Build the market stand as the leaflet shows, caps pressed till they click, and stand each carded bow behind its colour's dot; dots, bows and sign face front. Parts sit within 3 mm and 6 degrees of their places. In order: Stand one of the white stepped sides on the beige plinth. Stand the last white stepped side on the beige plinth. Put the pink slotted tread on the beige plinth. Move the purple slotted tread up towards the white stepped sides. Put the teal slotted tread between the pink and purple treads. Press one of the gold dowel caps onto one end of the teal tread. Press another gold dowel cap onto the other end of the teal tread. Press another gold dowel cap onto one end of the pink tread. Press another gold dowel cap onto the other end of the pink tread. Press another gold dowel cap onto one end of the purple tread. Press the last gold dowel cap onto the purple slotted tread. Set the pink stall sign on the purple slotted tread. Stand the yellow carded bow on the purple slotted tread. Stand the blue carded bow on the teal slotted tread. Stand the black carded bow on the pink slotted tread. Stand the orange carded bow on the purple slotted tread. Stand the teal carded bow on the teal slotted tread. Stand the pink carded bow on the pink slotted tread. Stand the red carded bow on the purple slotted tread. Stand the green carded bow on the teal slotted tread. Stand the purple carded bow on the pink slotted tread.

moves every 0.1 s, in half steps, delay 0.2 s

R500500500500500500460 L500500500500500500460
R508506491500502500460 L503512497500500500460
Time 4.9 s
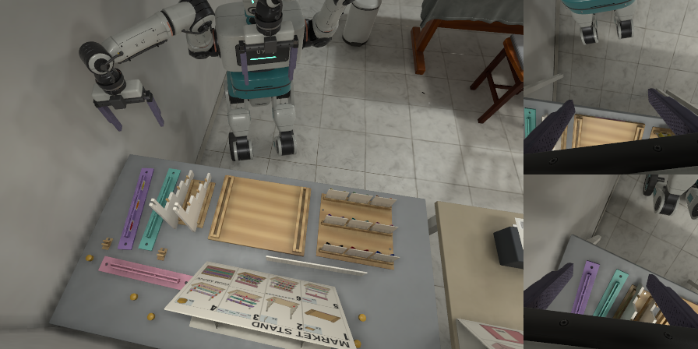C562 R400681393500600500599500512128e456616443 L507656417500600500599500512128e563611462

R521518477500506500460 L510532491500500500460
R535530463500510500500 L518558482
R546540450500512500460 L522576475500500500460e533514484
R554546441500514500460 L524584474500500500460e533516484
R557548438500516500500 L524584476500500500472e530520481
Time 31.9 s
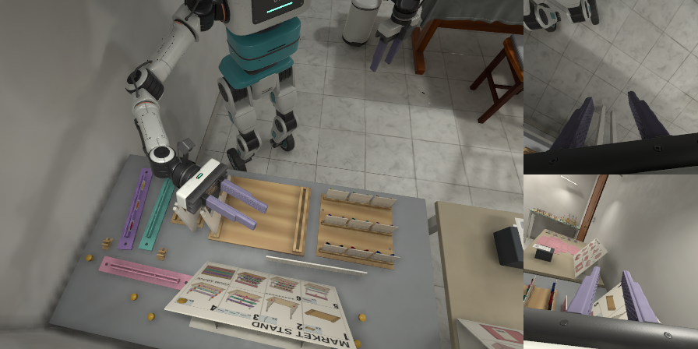C562 R503640300587505451455470416038e415646402 L610676454500600500586500551060e628601527

R598488632466448535500e515464487
R587500646463444540500e515456487
R568514653460442543500e514456490
R544528656457440546500e512452490
R517540649456438550500e513444494 Le500500500
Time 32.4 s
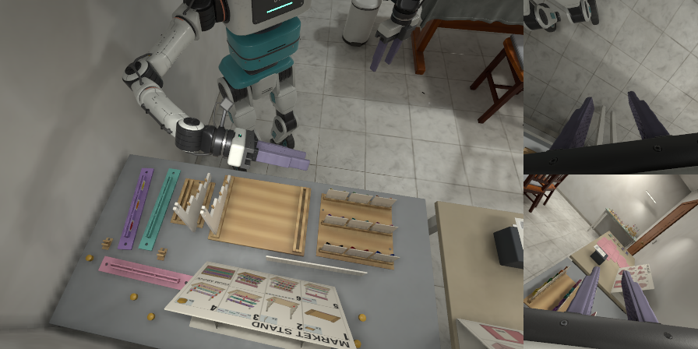C562 R529637335596527492511438422038e418636398 L610676454500600500586500551060e628601527

R488550634457440552500e512442497
R464554614457442554500e509444502
R441554594459444553500e507444504
R425550571461450553500e506446507
R413542552465456552500e503448510
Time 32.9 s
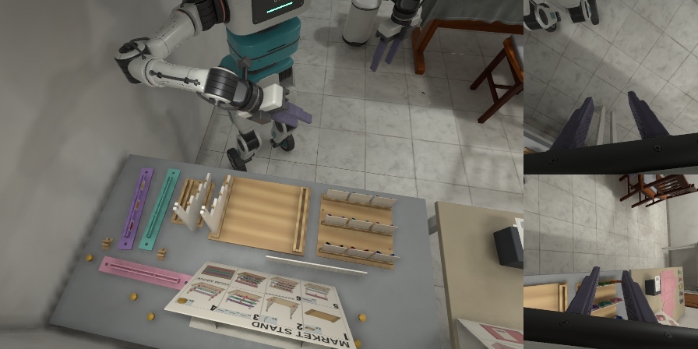C562 R528650372567572519574437476038e421622398 L610676454500600500586500551060e628601527

R408534535469460551500e501450512
R410522521474466547500e503456512
R416512511479474541500e499462513
R427506506483480534500e498468513
R442502502487484527500e499476511
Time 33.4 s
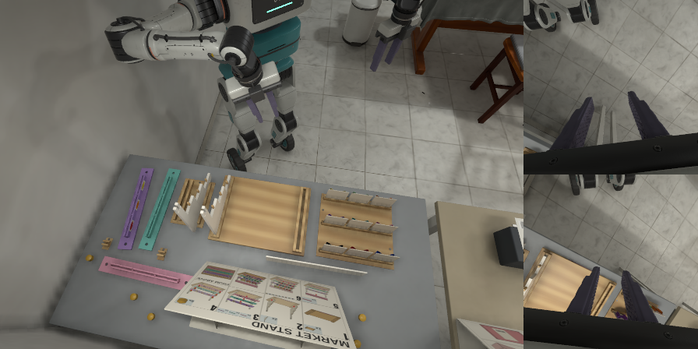C562 R504659383520597509595478524038e420608401 L610676454500600500586500551060e628601527

R458500499491488521500e500480508
R475498501496494514500e501488504
R490498501497498505500
hold
hold
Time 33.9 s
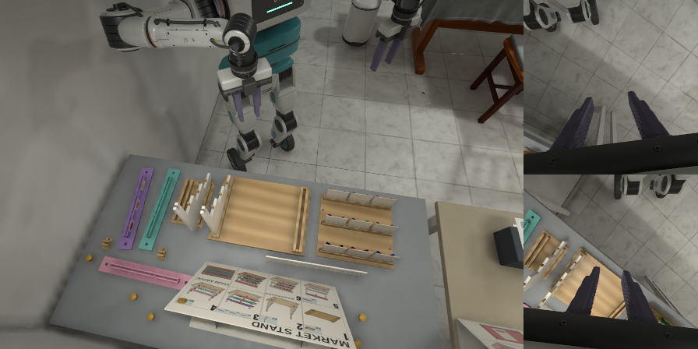C562 R492660384500600501593500536038e420602403 L610676454500600500586500551060e628601527

hold
B504500496
B513500488
B524500479
R501504496 L500502494 B534499470
B543498462
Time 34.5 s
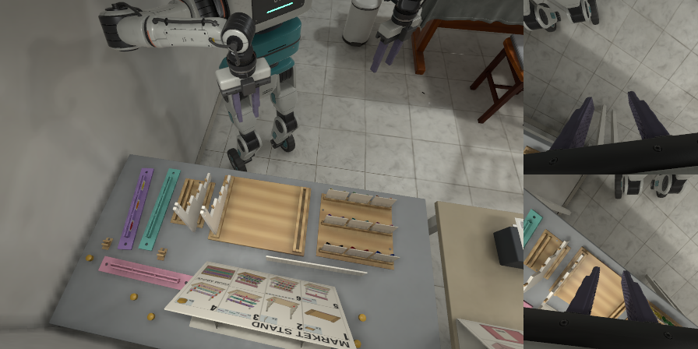C562 R491659382500600500594499534038e419602403 L610676451500600500587500550060e630601523

B550498455
B556498449
R499500498 B561497445
B564496443
B565496442
